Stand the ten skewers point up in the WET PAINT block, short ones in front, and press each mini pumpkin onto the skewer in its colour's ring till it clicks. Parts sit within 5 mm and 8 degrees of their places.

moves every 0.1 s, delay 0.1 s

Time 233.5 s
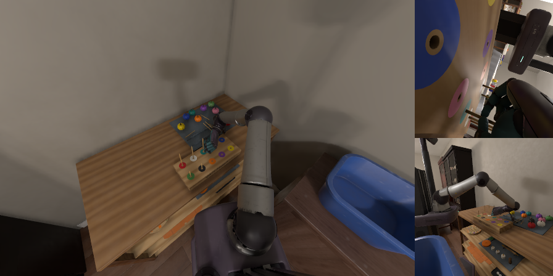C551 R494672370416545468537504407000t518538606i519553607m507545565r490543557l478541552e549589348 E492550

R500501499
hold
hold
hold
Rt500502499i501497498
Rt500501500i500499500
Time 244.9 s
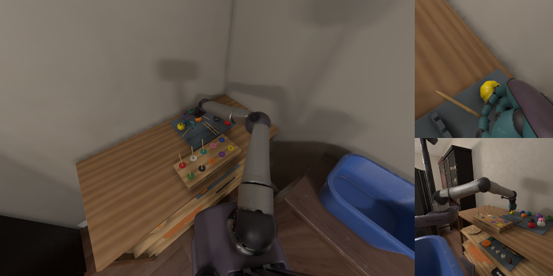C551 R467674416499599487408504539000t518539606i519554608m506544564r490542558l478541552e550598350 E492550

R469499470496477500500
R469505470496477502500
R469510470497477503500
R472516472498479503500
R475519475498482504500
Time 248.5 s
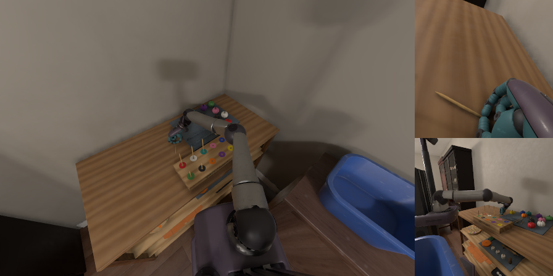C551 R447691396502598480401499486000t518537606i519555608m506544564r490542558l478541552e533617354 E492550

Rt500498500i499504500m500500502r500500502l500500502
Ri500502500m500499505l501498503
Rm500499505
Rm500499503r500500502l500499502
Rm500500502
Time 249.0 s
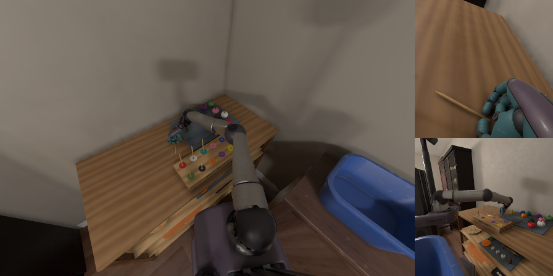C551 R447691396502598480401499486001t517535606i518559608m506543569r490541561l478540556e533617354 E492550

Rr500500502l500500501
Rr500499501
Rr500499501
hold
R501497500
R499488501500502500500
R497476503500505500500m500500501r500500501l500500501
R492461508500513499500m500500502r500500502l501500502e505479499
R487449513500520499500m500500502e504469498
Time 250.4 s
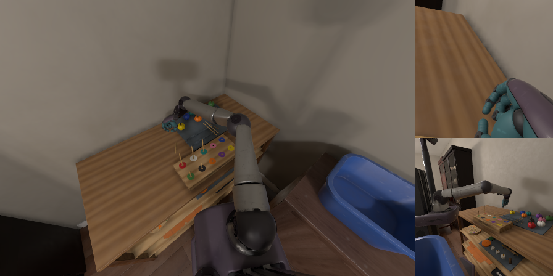C551 R439662404496598480404502527001t517535606i518559608m507543574r490540566l479539559e533595351 E492550

R486437518501536498500
R488443516501536499500m500500501
R491449515501536499500
R494456513500536499500
R496462511500536498500
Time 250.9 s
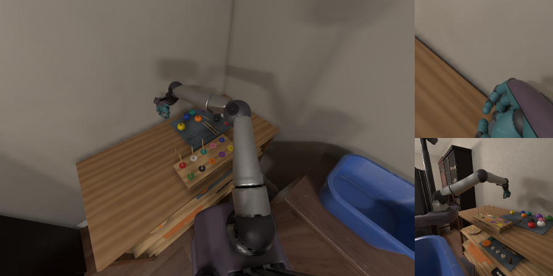C551 R433640412490598484428504569001t517535606i518559608m507543574r490540566l479539560e526576343 E492550

R499468508500536498500
R501473506501536498500
R504480503501536498500
R507486500501536498500
R509493496501537498500e474484479
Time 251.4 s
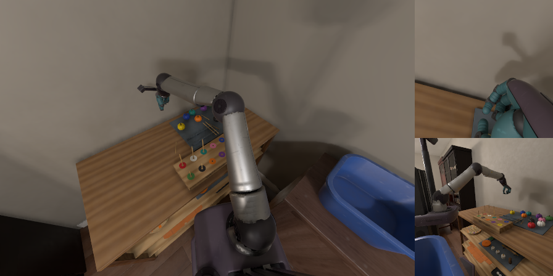C551 R433629415486598490470505595001t517535606i518559608m507543574r490540566l479539560e515564333 E492550

R510498493501537498500
R512505490501536498500
R513510487501536498500
R514518483500536498500
R514523479500536498500
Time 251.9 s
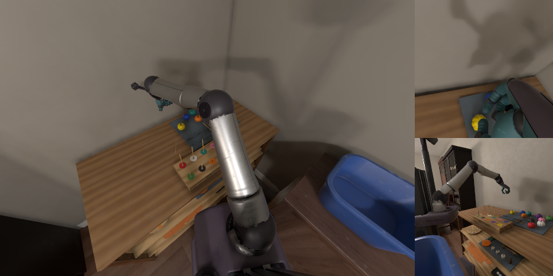C551 R437630412485599498519505598001t517535606i518559608m507543574r490540566l479539560e505560325 E492550

R515531476500536498500
R515536473500536498500
R516542470500536498500
R515546467500536498500
R515552464500536498500e475520500
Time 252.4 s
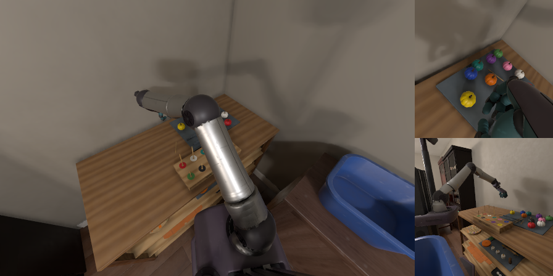C551 R443644403488599505563504577001t517535606i518559608m507543574r490540566l479539560e495562322 E492550

R514557462500536497500e474526503
R513561460500536497500e474530505
R512563459500536498500e474533505
R511560461500533498500e476534506
R509555464500529498500e480533506
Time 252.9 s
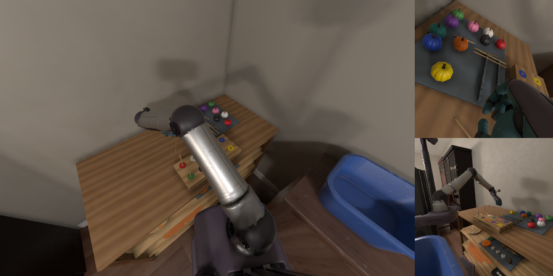C551 R448667388494599509593502538001t517535606i518559608m507543574r490540566l479539560e486573323 E492550

R507546473500522498500
R504537481500515499500
R502524489
R501512495500504500500
R501504497
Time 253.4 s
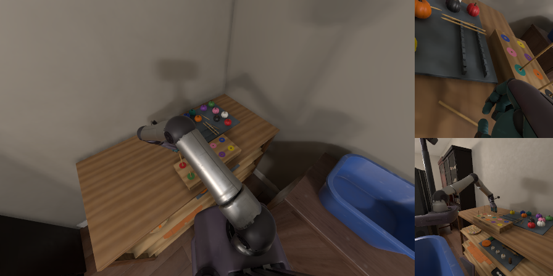C551 R450683379499599511599500513001t517535606i518559608m507543574r490540566l479539560e481581324 E492550

hold
hold
hold
R501505500
R500511501500500501500
R500516501
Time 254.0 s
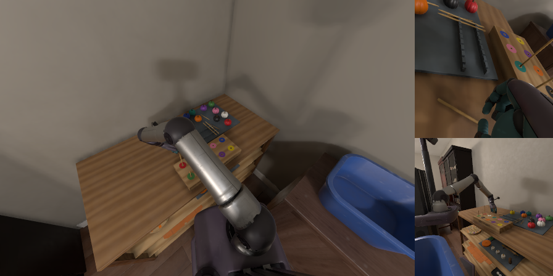C551 R450685379499599510599500512001t517535606i518559608m507543574r490540566l479539560e480582325 E492550

R500516501
R501514500
R501511500
R501507500
hold
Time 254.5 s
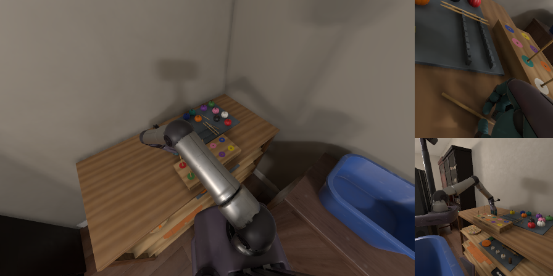C551 R450691380499599510599500512001t517535606i519559607m507543574r490540566l479539560e479586326 E492550

hold
Rt500504501i500496501
hold
Ri500496500
Rt500502500i501495500
Rt500503500
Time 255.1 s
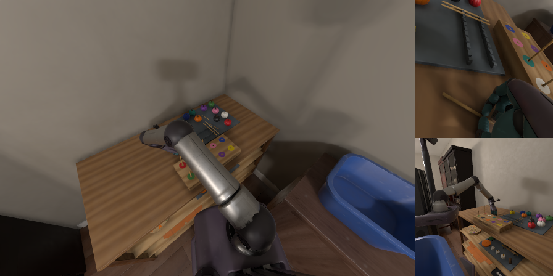C551 R450691380498599511599500512000t517539606i519555608m507543574r490540566l479539560e479586326 E492550

Rt500499499i500499499
Rt500502498i500498498m500500498r500500498l500500498
Rm500500497r500500497
Rt501503499i501497499m500500497l501500497
R501497498m500500497r500500497
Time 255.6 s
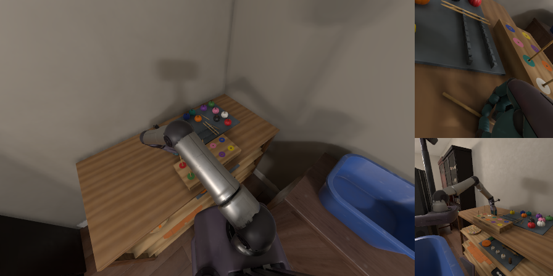C551 R450691380498599511599500512000t517539606i519554607m507543572r490540564l478539558e479586326 E492550

R501494499m500500497r500500497l501501498
R501489499m500500497l500500498
R501484499m500500497r500500497l500500498
R501481499t500503498i500497498m500500497l500500498
R501481499
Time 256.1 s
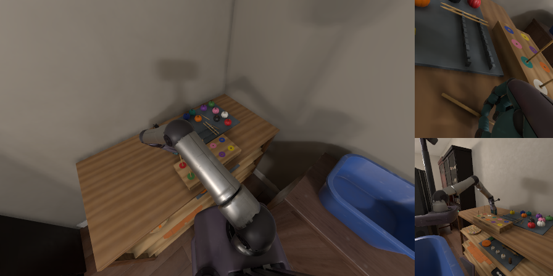C551 R450688380498599510599500512000t518539606i520554608m507543568r490540560l479540555e480584325 E492550

R501486499m500501498r500501498l500501498
R501492499
hold
Rm500500499r500502499
hold
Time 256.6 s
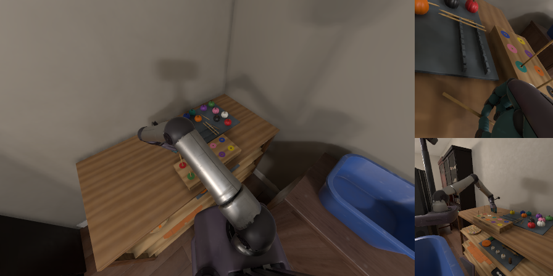C551 R450684380498599510599500512000t518539606i519554607m507544565r490542557l478541552e480582324 E492550

hold
R502489497499502502500
R504478495497504504500
R508461490493508508500e525471503
R512448485490512511500e535462503
R517437481487515514500
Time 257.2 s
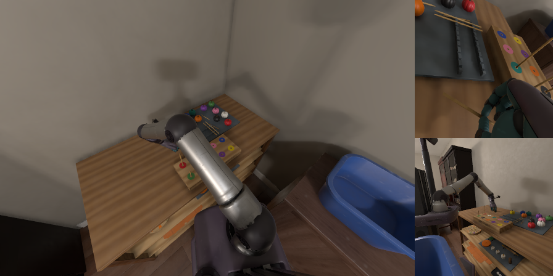C551 R451677378494600507600506507000t518539606i519554607m507544565r490543557l478541552e487574325 E492550

R520430479486517515500
R524428478485518516500
R526428478485519516500
R530429477484519517500
R533431477483520517500e555463484
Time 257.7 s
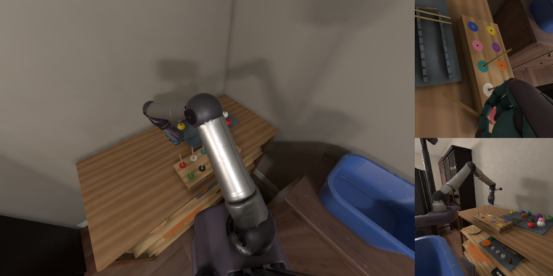C551 R458650369473596492595525481000t518539606i519554607m507544565r490543557l478541552e506555321 E492550

R536434477482521519500
R539438477481522519500
R541446477481522520500
R542455478481522520500
R542466480481522521500
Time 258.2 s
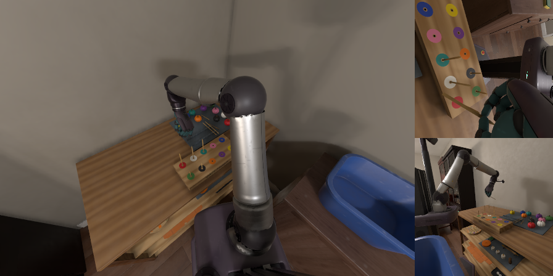C551 R471625360447583483576538448000t518539606i519554607m507544565r490543557l478541552e527542312 E492550

R542475483481523521500
R543487485481523521500
R543497488481523521500
R542510490481523521500
R541520492482522521500
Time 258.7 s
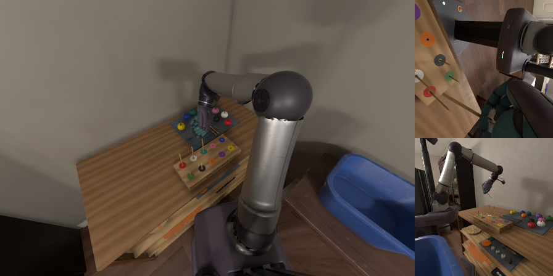C551 R486617354421559485544538419000t518539606i519554607m507544565r490543557l478541552e540539306 E492550

R540533495482522520500
R538544497482522520500
R535554500482522519500e540532537
R531560501483521519500
R525559502485519516500
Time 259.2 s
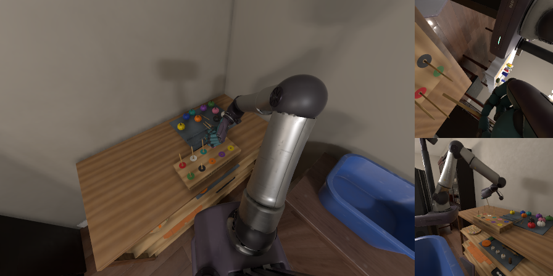C551 R500631354406533501507522403000t518539606i519554607m507544565r490543557l478541552e553547317 E492550

R518553503488516513500
R511543502491512510500
R508535501494508507500
R506529501
R504524500498502502500
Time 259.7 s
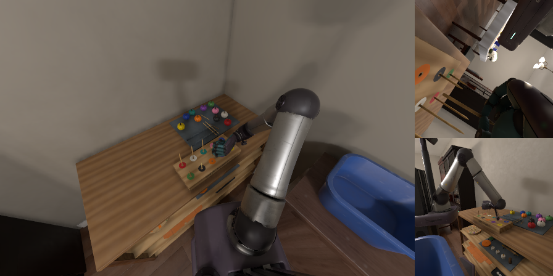C551 R506650356403518515486507401000t518539606i519554607m507544565r490543557l478541552e564562328 E492550

R502516500
R501509499
hold
hold
hold
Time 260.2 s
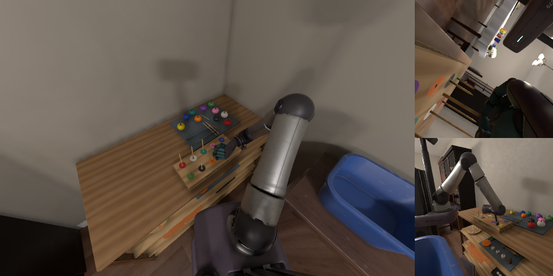C551 R507655356403517515485505401000t518539606i519554607m507544565r490543557l478541552e565565331 E492550

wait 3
R499499499t501503500i501496498l500501500
hold
hold
R499504497
R498508495
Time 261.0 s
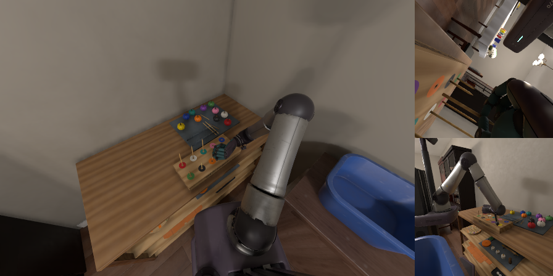C551 R507655356403518515485505401000t518539606i519554608m507544565r490543557l478541552e565565331 E492550

R498511495
R499510496
hold
R500503498
R500501499
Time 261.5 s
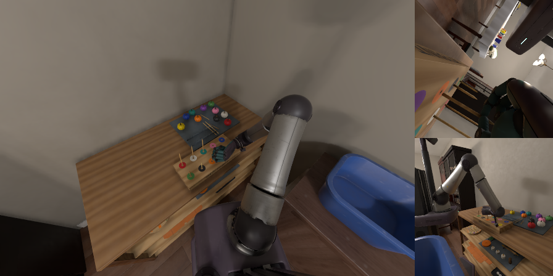C551 R506658355403517515485505401000t518539606i519554608m507544565r490543557l478541552e565567332 E492550

hold
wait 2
R501501499
R502503498
R501504498
R500503499
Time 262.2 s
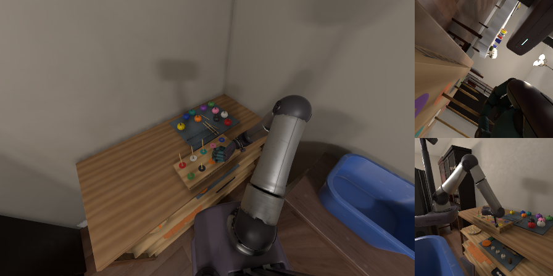C551 R507659354403517515485505401000t518539606i519554608m507544565r490543557l478541552e565568333 E492550

hold
hold
hold
R500502500499501499500
R501505500498502498500
R501505500
